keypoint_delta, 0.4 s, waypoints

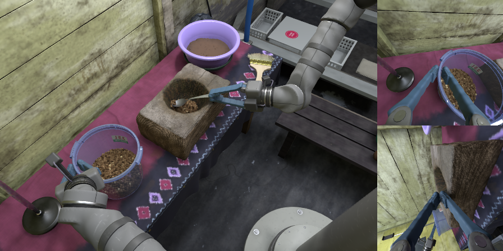R 68 705 624, -91 29 31, 28 96 -9, 0. L -320 691 353, -42 61 67, 85 0 53, 9. Camera 850, -2 81 58, 100 2 0

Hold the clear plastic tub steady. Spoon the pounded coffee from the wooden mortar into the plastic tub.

R504521499494459501486452503 L500500500493500495507500504
